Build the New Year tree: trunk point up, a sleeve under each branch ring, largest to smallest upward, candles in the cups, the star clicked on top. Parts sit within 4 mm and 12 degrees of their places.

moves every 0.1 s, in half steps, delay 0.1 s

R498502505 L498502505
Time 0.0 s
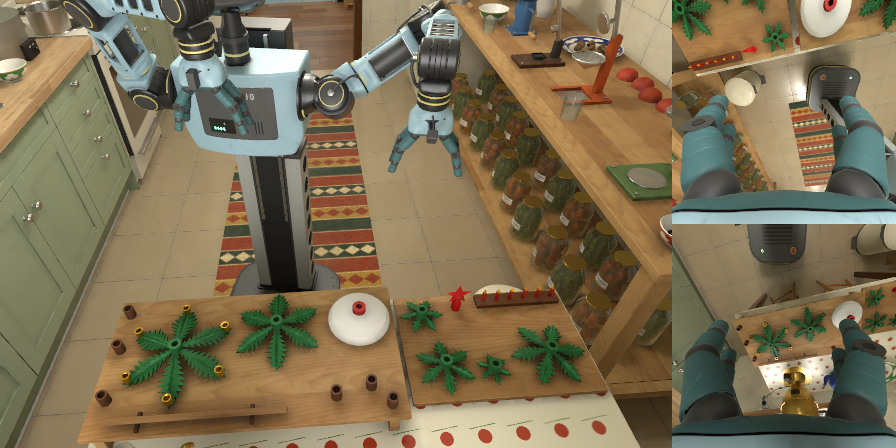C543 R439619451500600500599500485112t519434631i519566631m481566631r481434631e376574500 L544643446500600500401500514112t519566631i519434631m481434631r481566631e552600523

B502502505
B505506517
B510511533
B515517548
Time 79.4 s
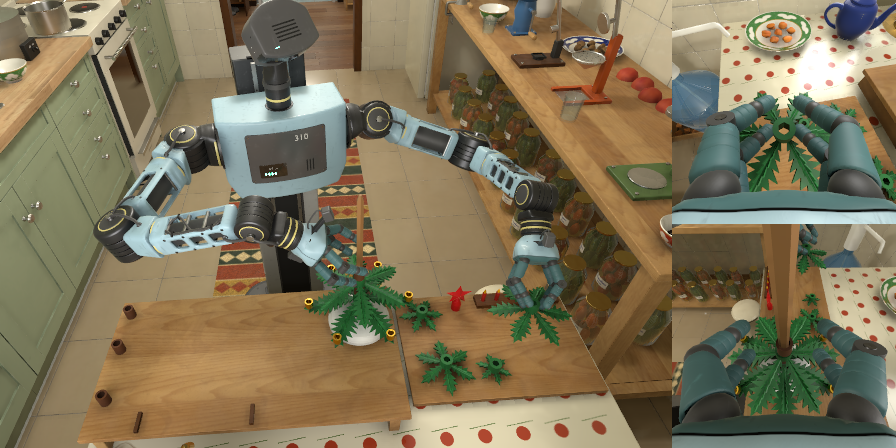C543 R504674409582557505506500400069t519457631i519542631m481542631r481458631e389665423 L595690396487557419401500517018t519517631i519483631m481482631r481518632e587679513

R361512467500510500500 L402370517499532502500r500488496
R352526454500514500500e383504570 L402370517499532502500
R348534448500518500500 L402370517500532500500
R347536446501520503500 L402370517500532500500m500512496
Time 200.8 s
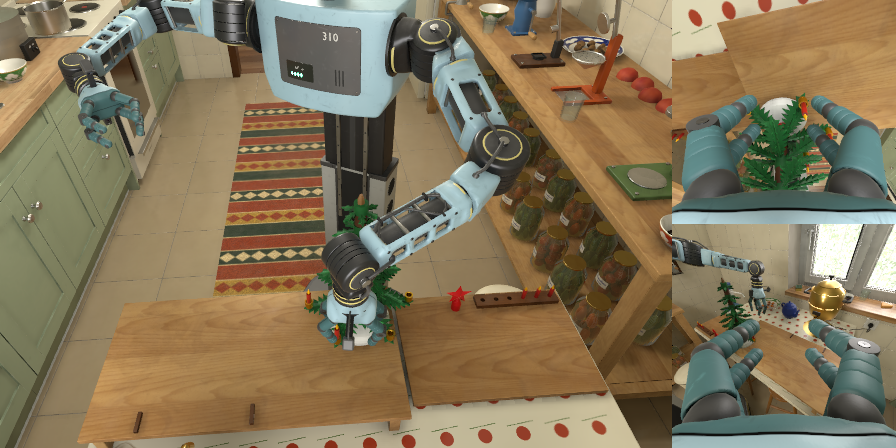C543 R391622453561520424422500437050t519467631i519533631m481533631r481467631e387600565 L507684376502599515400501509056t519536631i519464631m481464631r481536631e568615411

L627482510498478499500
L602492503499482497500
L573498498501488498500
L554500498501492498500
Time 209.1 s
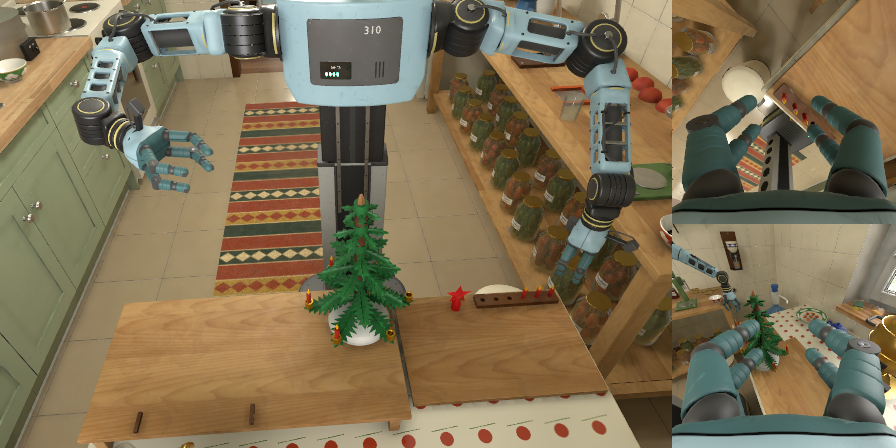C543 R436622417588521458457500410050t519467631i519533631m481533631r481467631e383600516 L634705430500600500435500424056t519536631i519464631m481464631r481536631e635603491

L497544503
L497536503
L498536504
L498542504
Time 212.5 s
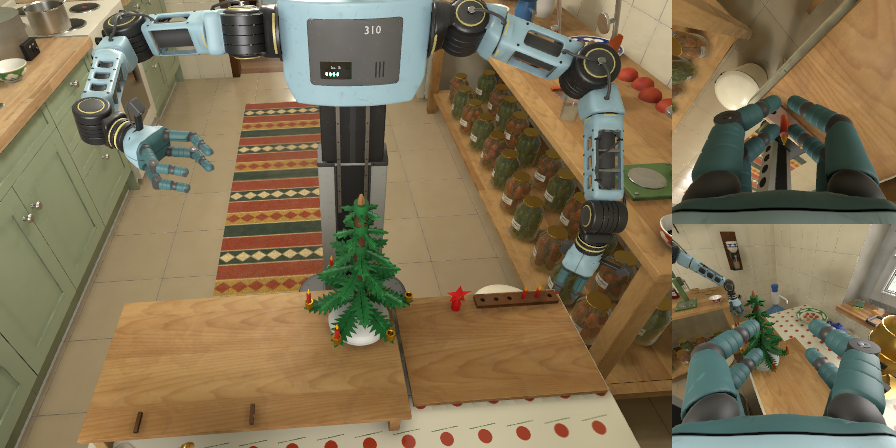C543 R436622418588521458457500410050t519467631i519533631m481533631r481467631e383600516 L631713420500600500433500426006t519511631i519489631m481488631r481512631e631610479

L390432399500518500500
L378440405500520500500
L375444408500520500500m500503499
L371446411499522502500r500497499
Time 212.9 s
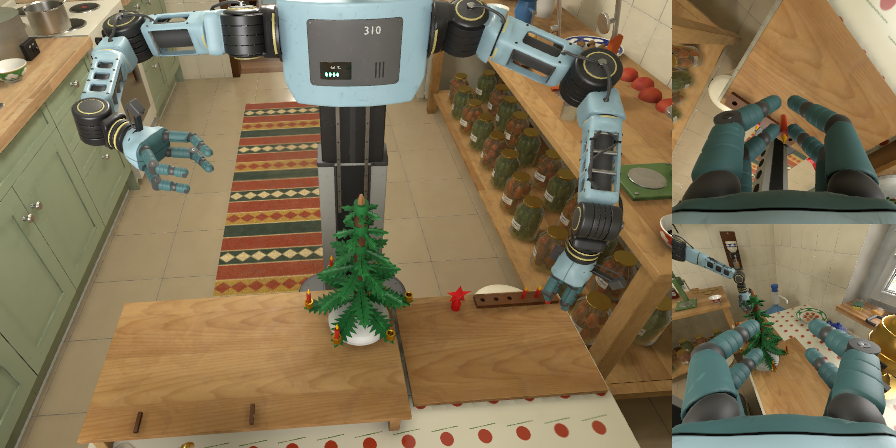C543 R436622417588521458457500410050t519467631i519533631m481533631r481467631e383600516 L614702404501600500426501433006t519511631i519489631m481488632r481511632e626610470

L365450414499522502500
L359454423499522502500e423498419
L355460432500520500500m500504499
L351464441498520499500r500497499
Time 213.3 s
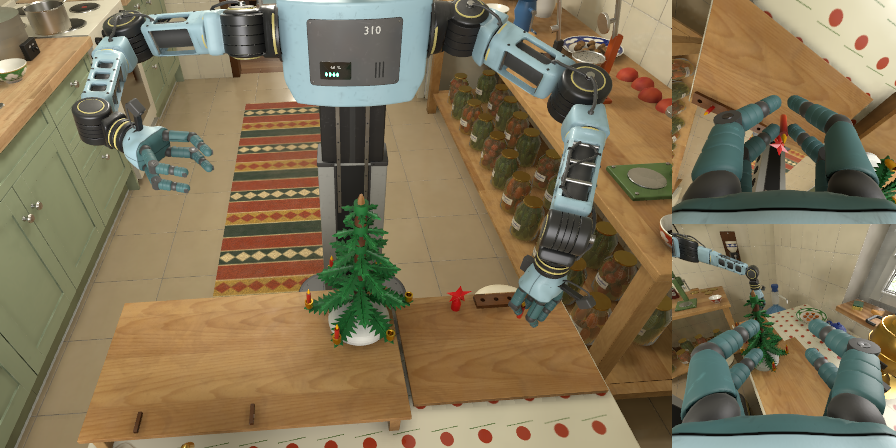C543 R436622417588521458457500410050t519467631i519533631m481533631r481467631e383600517 L590693388500600501418500443005t519511631i519489631m481488632r481511632e615612456

L344470451498522499500m500504498r500497498
L342476461499522502500
L340484471499522502500r500496498e380504450
L340492480499520502500e373502460
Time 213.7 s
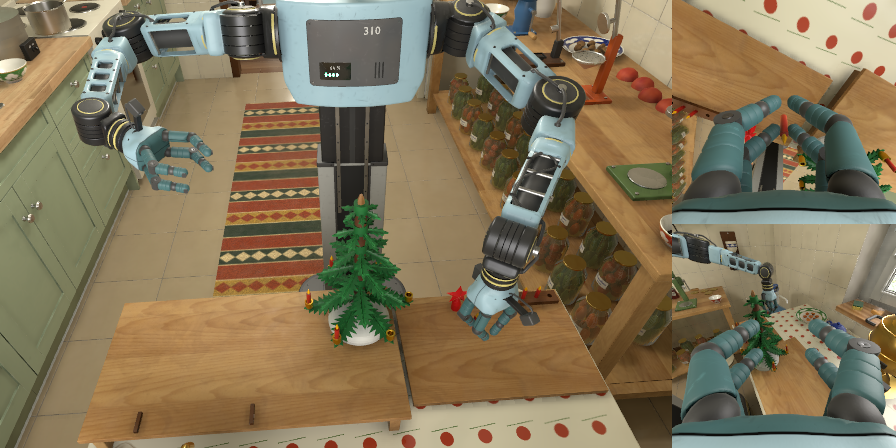C543 R436622417588521458457500410050t519467631i519533631m481533631r481467631e383600517 L563688378500600501411501455005t519511631i519489631m481489631r481512631e597612443

L345498489498518499500e368502471
L369512508498514499500r500496498
L398528526497510501500
L435536536m500504499
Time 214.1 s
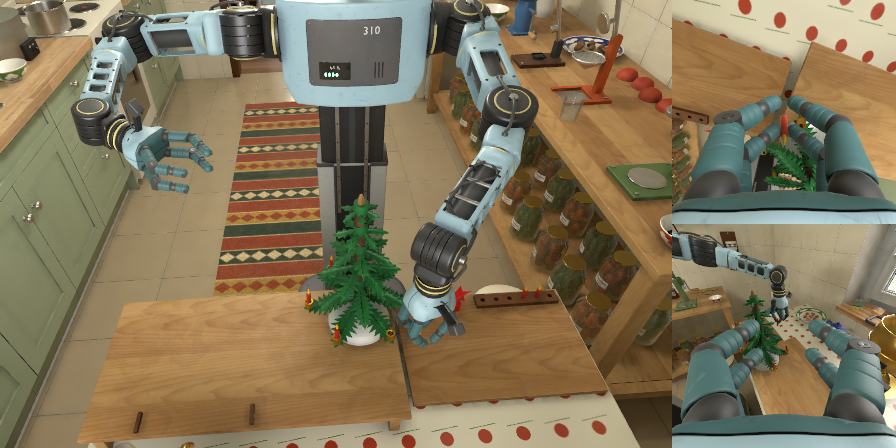C543 R435623417588521458457500410050t519467631i519533631m481533631r481467631e383600517 L535688375501600501406501465005t519511631i519489631m481489631r481511631e575613438

L465532534
L485520524r500496499
hold
L499502506500502500500m500505498
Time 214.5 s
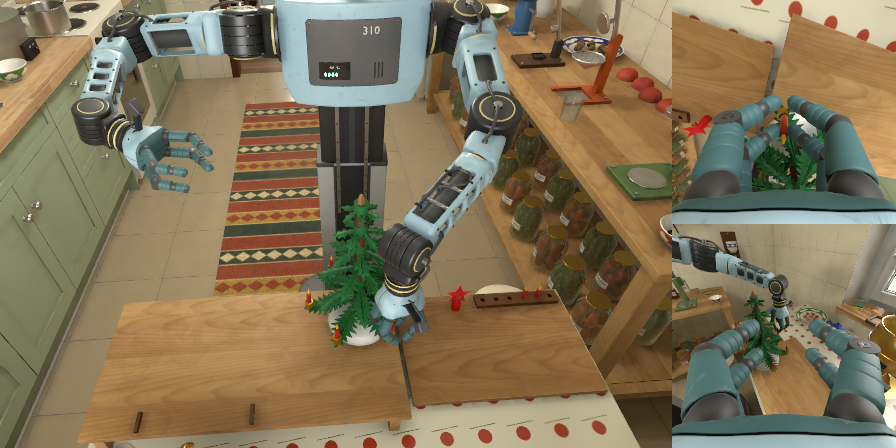C543 R436622417588521458457500410050t519467631i519533631m481533631r481467631e383600517 L526693380500600500406500467005t519511631i519489631m481489631r481511631e571616438

L500500504r500495499
hold
hold
Lr500495498
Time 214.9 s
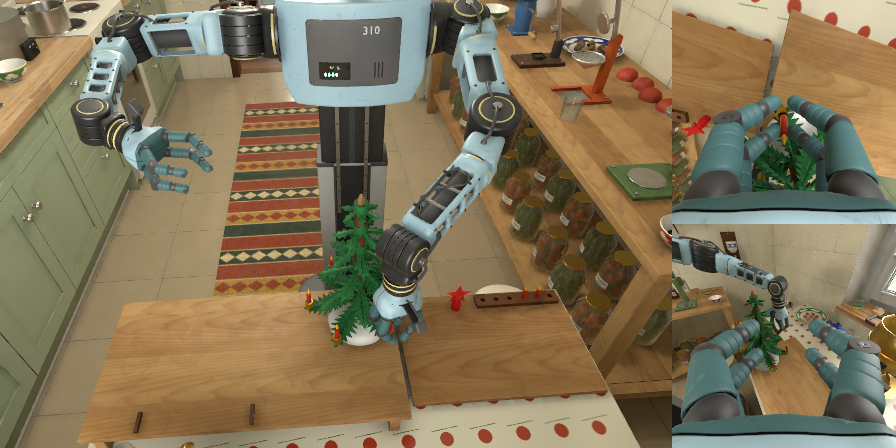C543 R435622417588521458457500410050t519467631i519533631m481533631r481467631e383600517 L525694381500600500405500468005t519511631i519489631m481489631r481511631e571616438

hold
hold
Lr500495498
hold
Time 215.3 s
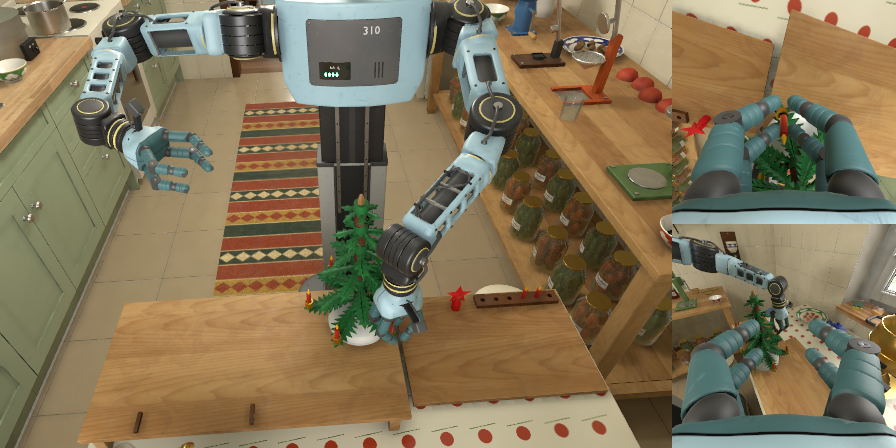C543 R436622417588521458457500410050t519467631i519533631m481533631r481467631e383600517 L525694381500600500405500468005t519511631i519489631m481489631r481511631e571616438

hold
L505498504m500505498
hold
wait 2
L504502506499500502500
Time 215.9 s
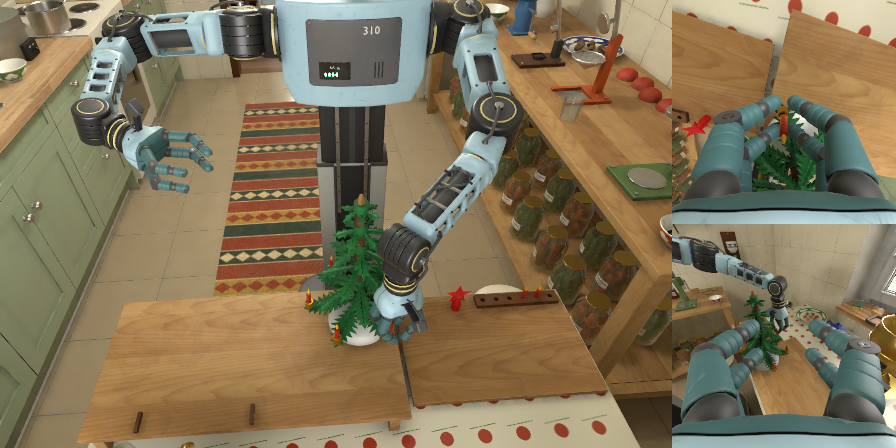C543 R436622417588521458457500410050t519467631i519533631m481533631r481467631e383600517 L526694381500600500405500468005t519511631i519489631m481489631r481511631e572616438

L506506511497500503500
L506508511r500494498
L505512509
L503516503m500506498
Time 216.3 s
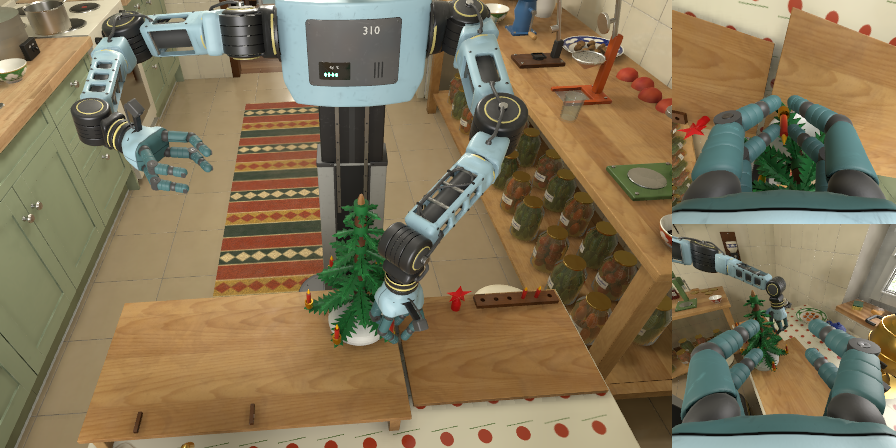C543 R435622417588521458457500410050t519467631i519533631m481533631r481467631e383600517 L526695382499600499405499468005t519511631i519489631m481489631r481511631e574616439

L502522501
L502522501
L504520502
L504512502
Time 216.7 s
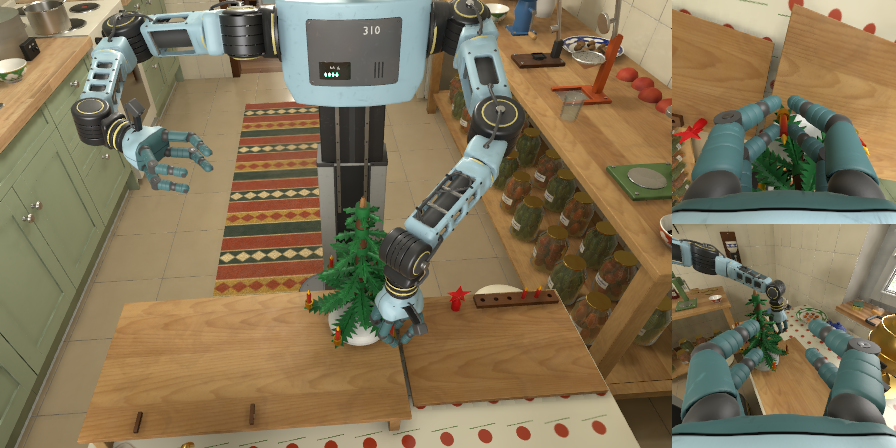C543 R435622417588521458457500410050t519467631i519533631m481533631r481467631e383600517 L526698382499600499405499468005t519511631i519489631m481489631r481511631e573618439

Lr500494498
Lr500494497
hold
hold
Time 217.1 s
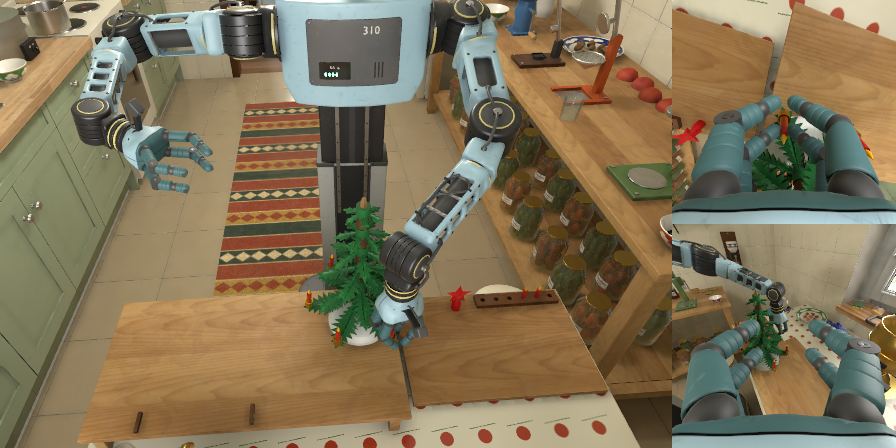C543 R436622417588521458457500410050t519467631i519533631m481533631r481467631e383600517 L526700382499600499405499468005t519511631i519489631m481489631r481511631e572619439

L502500501t500494500i500505500m500502500r500499500
Lm500501500r500500501
L504502502t500494500i500505500m500501500
Lt500497498i500505497m500507497r500494497
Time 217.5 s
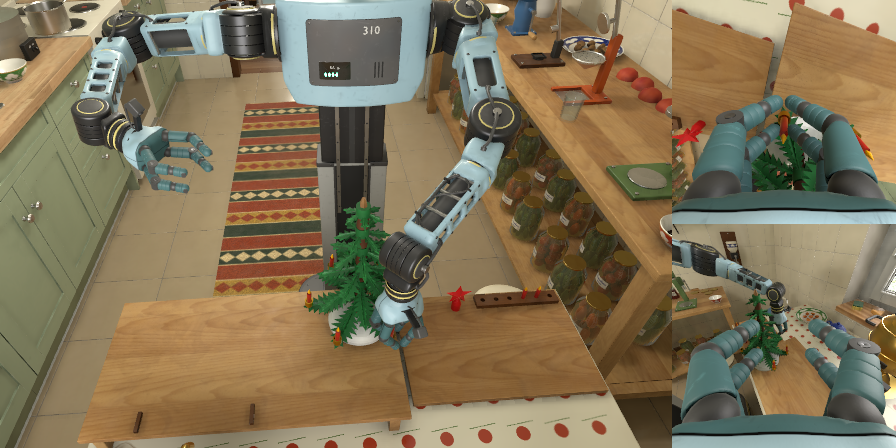C543 R436622417588521458457500410050t519467631i519533631m481533631r481467631e383600517 L526700382499600499405499468000t519507632i519492631m481488632r481512631e572619439

L503502503t500488493i500519489m500521489r500479489
L501506503t500493496i500512494m500514494r500486494
L501508503t500499499i500503498m500505498r500495498
L501510503t500500499i500502498
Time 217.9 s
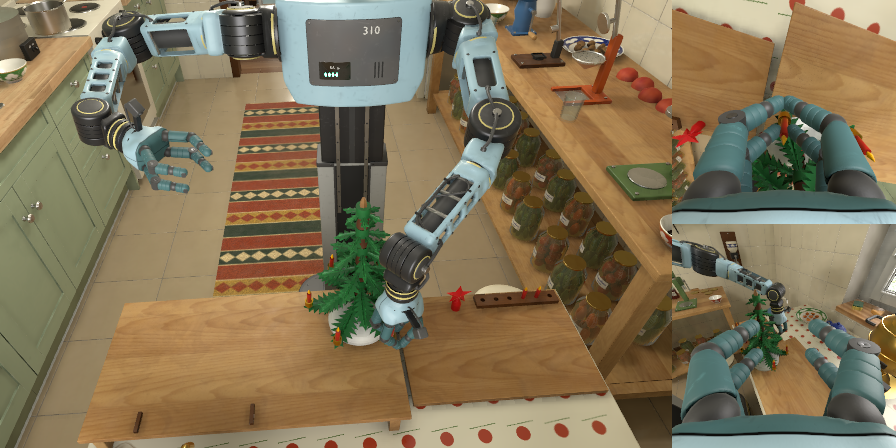C543 R436622417588521458457500410050t519467631i519533631m481533631r481467631e383600517 L526701382499600499405499468000t519505630i519494630m481490631r481510631e572619440

L503508503t500500499
L503506503i500502499
L503500503
L502492505
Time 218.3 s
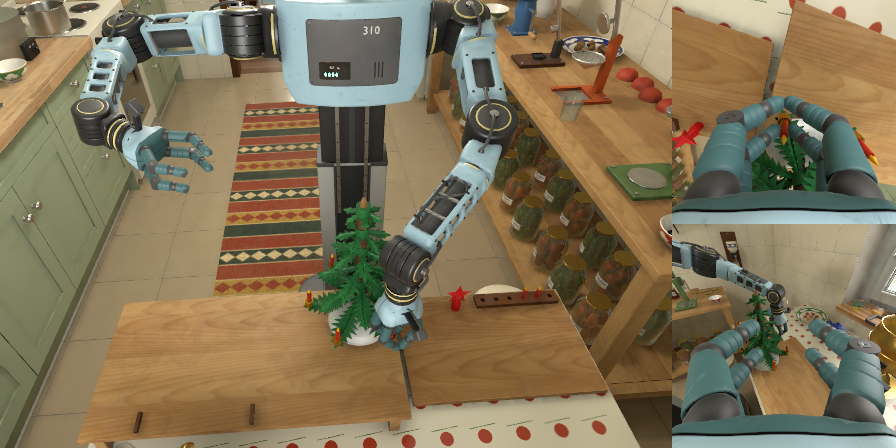C543 R435622417588521458457500410050t519467631i519533631m481533631r481467631e383600517 L526702382499600499405499468000t519507630i519493630m481489631r481511631e571620440

L500488504
L500490504i500503499
hold
Lt500498500
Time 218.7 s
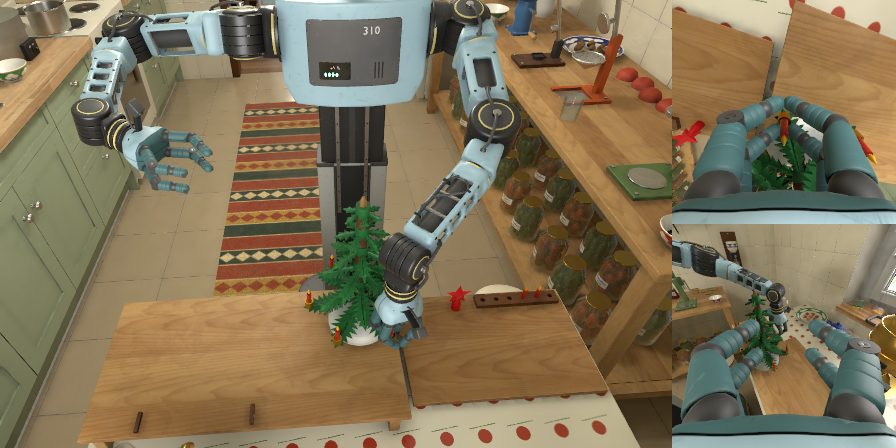C543 R436622417588521458457500410050t519467631i519533631m481533631r481467631e383600517 L526701382499600499405499468000t519507630i519493630m481489631r481511631e572620440

Li500503499
hold
Lt500498499
Lt500499499i500502499m500504498r500496498
Lt500505500i500496500m500499499r500501499
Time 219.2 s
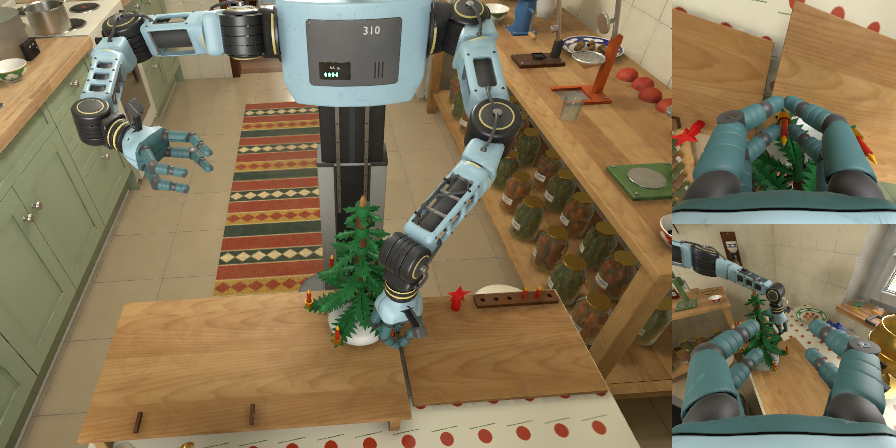C543 R436622417588521458457500410050t519467631i519533631m481533631r481467631e383600517 L526701382499600499405499468000t519506630i519493630m481489631r481511631e572619440

Lt500511501i500489501m500493500r500507500
Lt500513501i500487501m500491501r500508501
Lm500491501r500508501
Lm500495500r500504500
